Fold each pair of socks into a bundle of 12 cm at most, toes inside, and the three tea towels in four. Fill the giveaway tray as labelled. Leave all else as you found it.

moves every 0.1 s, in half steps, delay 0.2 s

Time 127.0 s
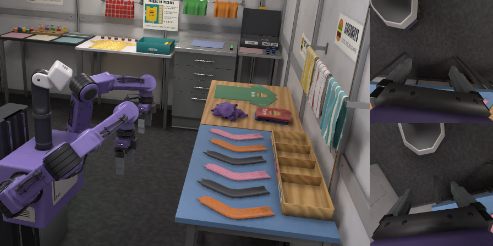C521 R455691607500600500523500597094e419647532 L466695712500600500523500597094e409628651

hold
E500490
E500465
E499434
E499412
E499410
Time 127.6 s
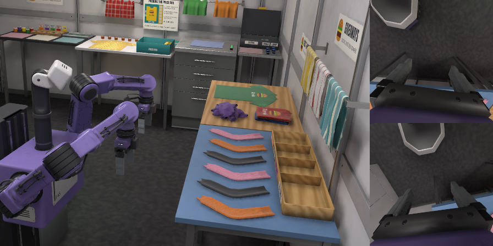C521 R455691607500600500523500597094e419647532 L466695712500600500523500597094e409628651

E499432
hold
hold
hold
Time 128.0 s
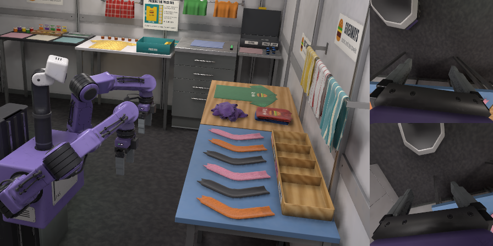C521 R456691607500600500523500597094e419647532 L466695712500600500523500597094e409628651

hold
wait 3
E496509
E486532
E471566
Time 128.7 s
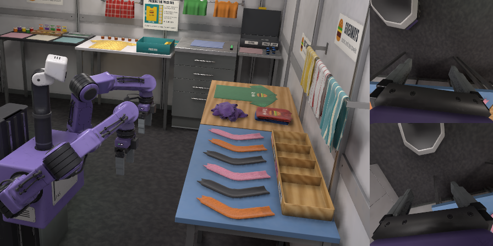C521 R456691607500600500523500597094e419647532 L466695712500600500523500597094e409628651

E456599
E444625
E438638
E439637
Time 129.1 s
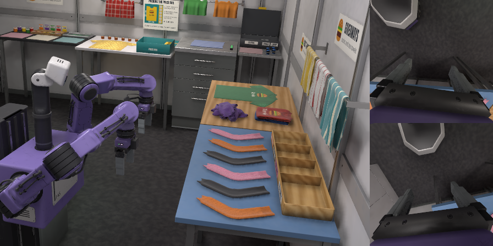C521 R456691607500600500523500597094e419647532 L466695712500600500523500597094e409628651

E446620
E460591
E476554
hold
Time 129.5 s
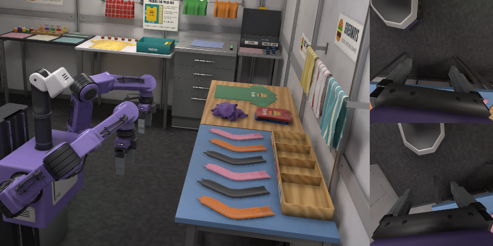C521 R456691607500600500523500597094e419647532 L466695712500600500523500597094e409628651

hold
hold
hold
hold
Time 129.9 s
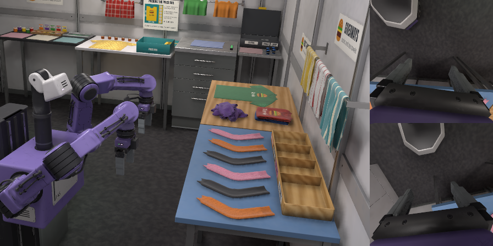C521 R456691607500600500523500597094e419647532 L466695712500600500523500597094e409628651

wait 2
R500494500 L500494500
R500484500e500484500 L500484500e500484500
R500472500e500472500 L500472500e500472500
R500462500e502460500 L500462500e500458500
R500452500e500454500 L498452500e500454500
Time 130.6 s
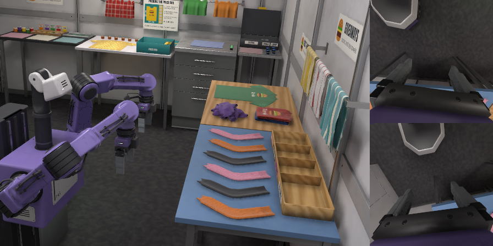C521 R456688607500600500523500597094e419645532 L466692712500600500523500597094e409626651

R500442500e499448502 L500442500e498450500
R500438500e497444503 L500438500e496450501
R498444500e498448500 L500444500e498450500
R498448500e498450500 L500448500e500450500
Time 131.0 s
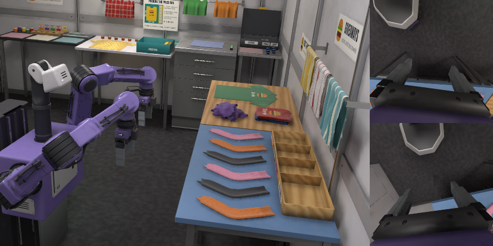C521 R456679607500600500523500597094e418636533 L466683712500600500523500597094e409618651

R500454500e500452500 L500454500e500450500
R500452500e500450500 L500452500e500450500
R500450500e500450500 L500450500e500450500
R500450500e500450500 L500450500e500450500
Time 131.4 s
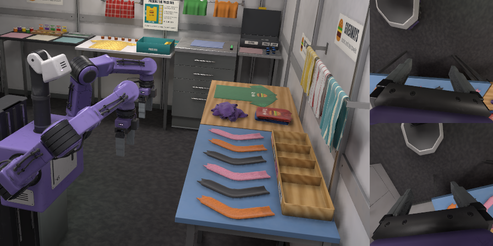C521 R456670607500600500523500597094e418627533 L466674713500600500523500597094e409609651

R500450498e500450500 L500450500e500450500
R500452498e500450498 L500452498e500450500
R500450500e500450500 L500450500e500450498
R500452500e500450500 L498452500e500450498
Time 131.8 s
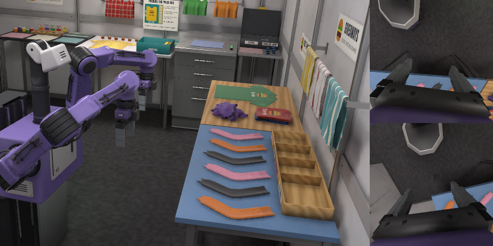C521 R456661607500600500523500597094e418618533 L466665713500600500523500597094e409600651

R500450500e500450500 L498450500e500450500
R500450500e500450500 L500450500e500450500
R500448500e500450500 L500450500e500450500
R500450500e502452500 L500450500e500450500
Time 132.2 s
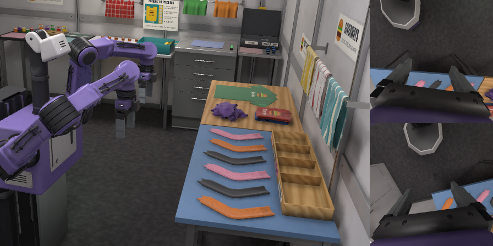C521 R456653607500600500523500597094e418611533 L465657713500600500523500597094e409593651

R500450500e500450500 L500450500e500450500
R498452500e500450500 L500450500e500450500
R498452500e500450500 L500450500e500450500
R500450500e500450500 L500450500e500450500
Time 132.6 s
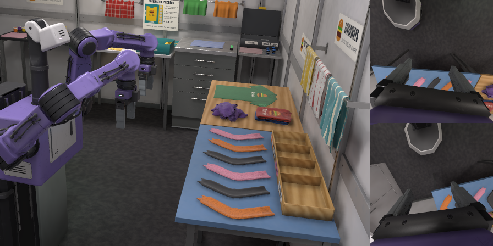C521 R456644607500600500523500597094e418603533 L466648713500600500523500597094e409584651

R500452500e502452500 L500452500e500450500
R500458500e503454497 L500460498e502450500
R500470500e503462497 L500470498e503458497
R500482500 L500482500e503474497
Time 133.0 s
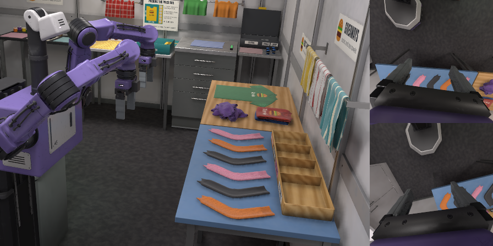C521 R455635607500600500523500597094e418592533 L466638713500600500523500597094e409573651

hold
hold
hold
B500500502
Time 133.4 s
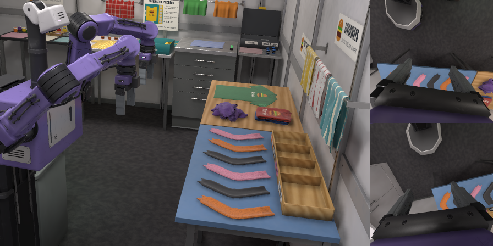C521 R455633607500600500523500597094e419589532 L466636712500600500523500597094e410570651

B500500508
B500500517
B500500526
L498500502 B500500534
B500500542
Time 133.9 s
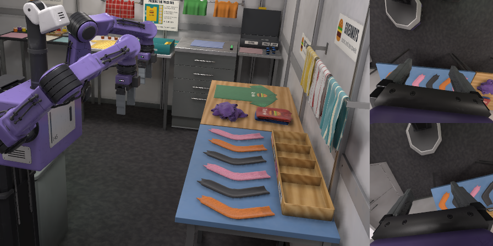C521 R456632610500600500520500598094e422589535 L462636715500600500520500598094e408570653

B500500550
B500500557
L498500502 B500500563
B500500569
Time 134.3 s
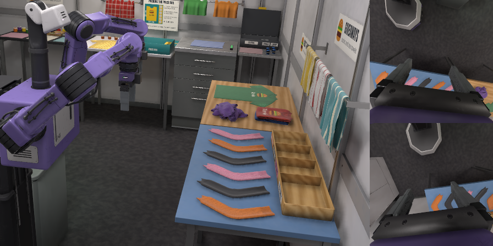C521 R456632620500600500509500600094e430589541 L451636725500600500509500600094e404570657

R500500502 L498500502 B500500574
B500500578
B500500581
R498498500 L498498500 B500500583
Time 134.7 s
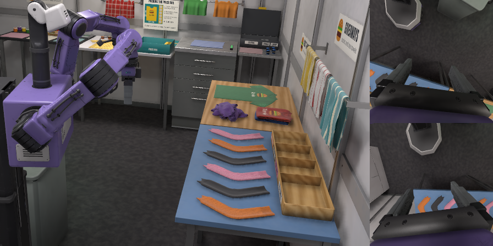C521 R453632640500600500486500599094e448589560 L424636742500600500486500599094e393570665

B500500584
B500500585
B500500585
B500500583
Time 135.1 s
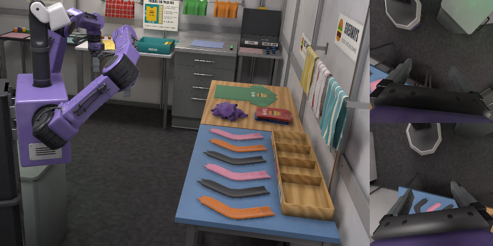C521 R446632658500600500465500594094e457589575 L396636752500600500465500594094e383570669

R500500500 B500500580
B500500576
B500500572
B500500567
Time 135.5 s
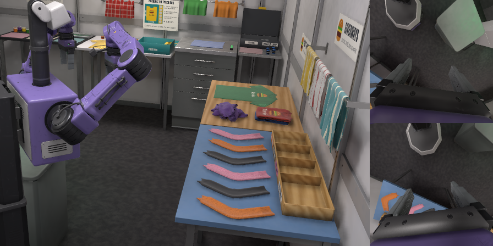C521 R434632676500600500443500583094e464589599 L362636755500600500443500582094e370570672

L501500498 B500500561
B500500555
B500500548
B500500540
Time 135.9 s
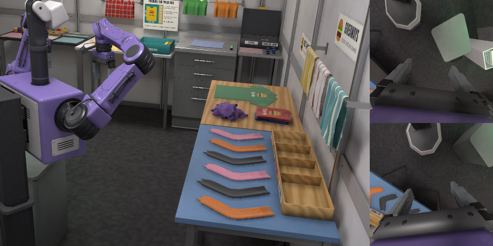C521 R419632690500600500427500568094e466589623 L332636751500600500427500568094e357570671

B500500531
L503498500 B500500522
R503500498 B500500513
hold
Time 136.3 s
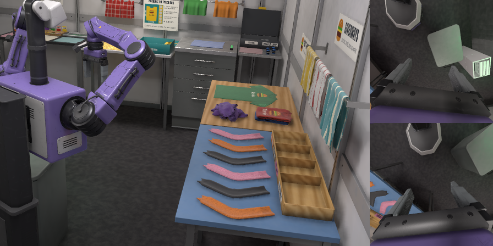C521 R411632695500600500420500560094e465589632 L318636746500600500420500559094e352570670

L503500500 B506500501
B515500500
B525500500
B534500499
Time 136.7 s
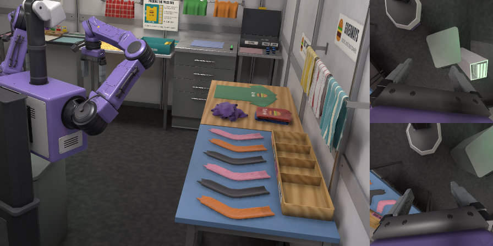C521 R410632696500600500419500558094e466589635 L317636746500600500419500558094e353570672

B543500499
B551500500
L503500500 B557500500
B562500500
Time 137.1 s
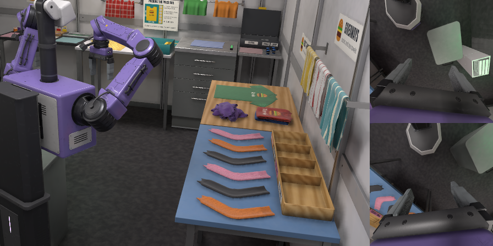C521 R420632709500600500419500558094e477589649 L326636759500600500419500558094e363570686

B567500500
B570500500
B571500500
B570500500
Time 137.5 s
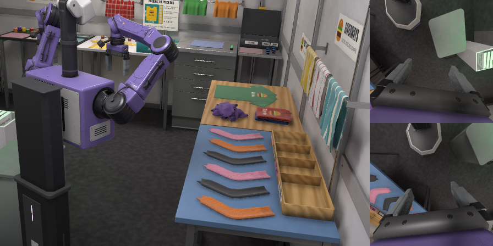C521 R435632731500600500419500558094e493589672 L342636781500600500419500558094e379570709

B569500500
B566500500
B561500500
B555500499
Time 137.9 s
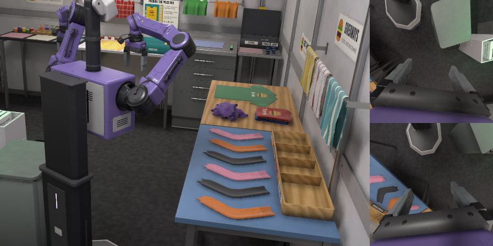C521 R453632755500600500419500558094e510589695 L359636805500600500419500558094e396570732

B548500499
B540500500
B531500500
B522500500
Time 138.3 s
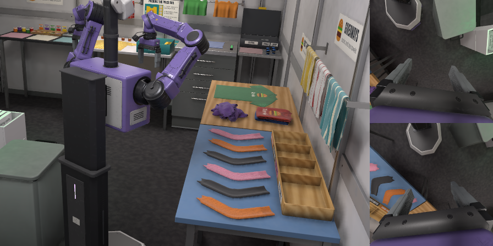C521 R466633774500600500419500558094e522589712 L373636824500600500419500558094e409570749

B512500500
B504500498
B502500492
B504500484
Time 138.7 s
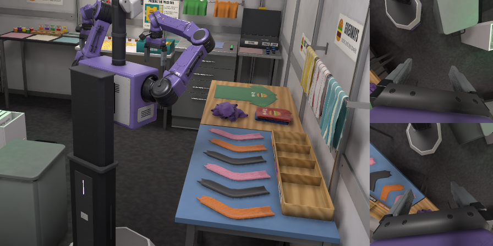C521 R471633781500600500419500558094e526589717 L378636830500600500419500558094e412570754

B508500474
B510500465
L507500505 B513499457
R504500499 L504500502 B515499450
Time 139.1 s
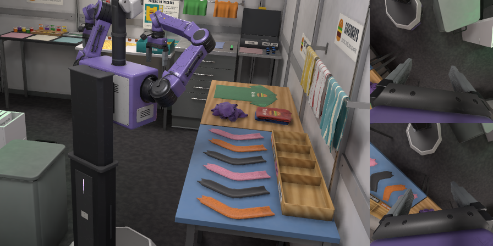C521 R476632779500600500422500563094e528589713 L385636834500600500422500563094e418570758

B517499443
B519499437
B521499431
L506500500 B522498426
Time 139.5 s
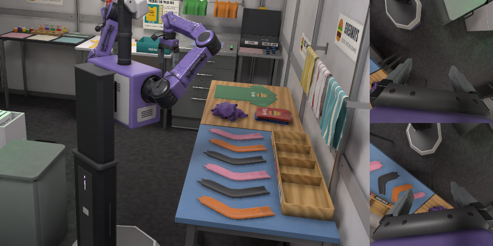C521 R492632776500600500433500574094e533589701 L411636844500600500433500574094e432570764

B523498422
L502498497 B524498420
B525498418
B526498416
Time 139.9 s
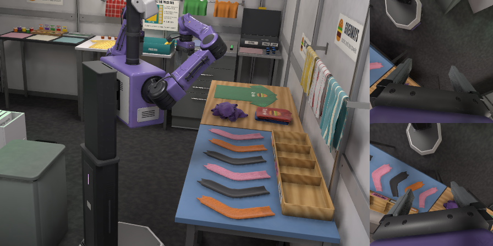C521 R511632768500600500448500586094e536589689 L445637851500600500448500586094e447570768

R501500498 B526498416
B525498417
B524498419
L498498498 B524498422
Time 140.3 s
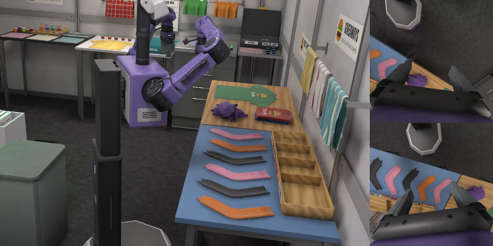C521 R534632751500600500474500597094e537589666 L493636849500600500474500596094e475570768

B523498425
B521498429
B519498435
B518498442
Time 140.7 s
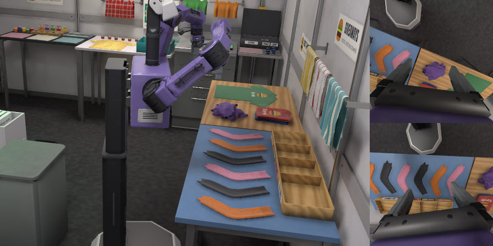C521 R548632735500600500494500600094e534589653 L528636839500600500494500600094e491570764

B516499448
L496500500 B514499456
R498498502 L496500502 B511499463
B508499471
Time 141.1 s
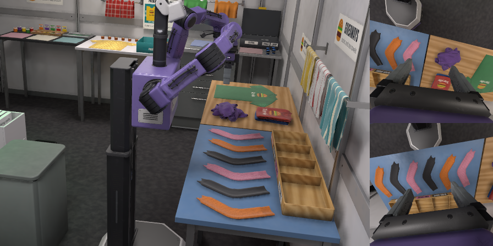C521 R558632717500600500513500599094e527589638 L558636823500600500513500599094e509570756

B506499479
R496500503 B503499488
R498500502 L497500503
hold
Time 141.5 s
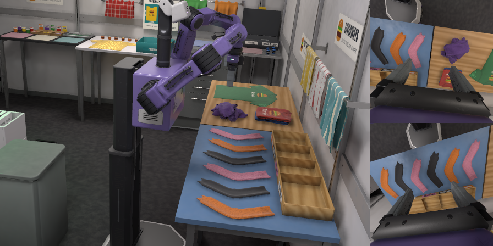C521 R561632710500600500521500598094e525589634 L569636815500600500521500598094e514570753

hold
hold
hold
B500500499
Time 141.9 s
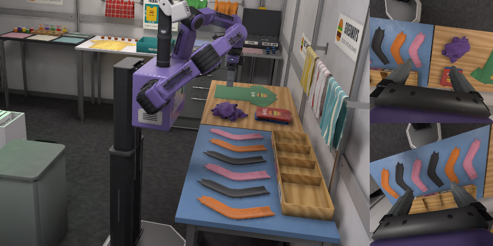C521 R560632710500600500521500598094e525589635 L569636816500600500521500598094e514570753

B500500491
B500500478
B500500468
L501498496 B500500471
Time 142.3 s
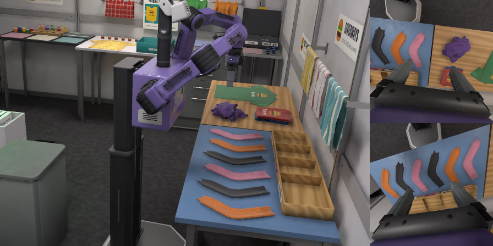C521 R560632709500600500523500597094e522589633 L570636814500600500523500597094e515570752

hold
hold
L498502507
hold
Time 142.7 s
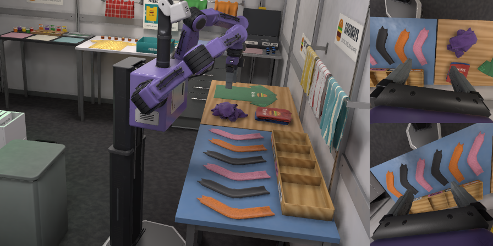C521 R559632702500600500529500596094e518589630 L577636806500600500529500596094e516570750

hold
hold
hold
hold
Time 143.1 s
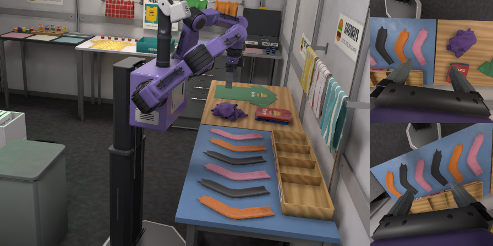C521 R559632703500600500529500596094e518589631 L576636808500600500529500596094e516570750

hold
hold
R504500499499500498500
R514504498500500494500
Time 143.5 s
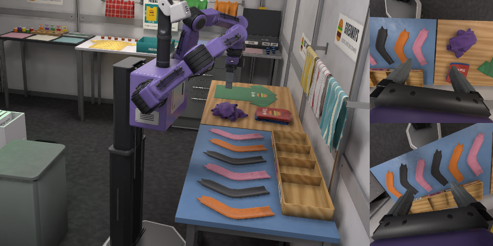C521 R559632703500600500529500596094e518589631 L576636808500600500529500596094e516570750

R529508497500498487500
R545510496502496480500
R561512495502494472500
R576512495504494465500
